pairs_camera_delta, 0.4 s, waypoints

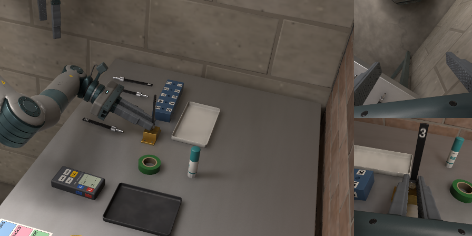R -80 15 1440, 87 49 5, -26 55 -80, 15. L -419 -305 1615, -10 80 59, -50 -55 67, 128. Camera 919, 9 -80 -59

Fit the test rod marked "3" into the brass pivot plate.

R: position x=-2 y=+6 z=+4 rotation rx=+0.0 ry=-0.1 rz=+0.1 grip=-7 | L: position x=+0 y=+0 z=+0 rotation rx=+0.0 ry=+0.0 rz=-0.1
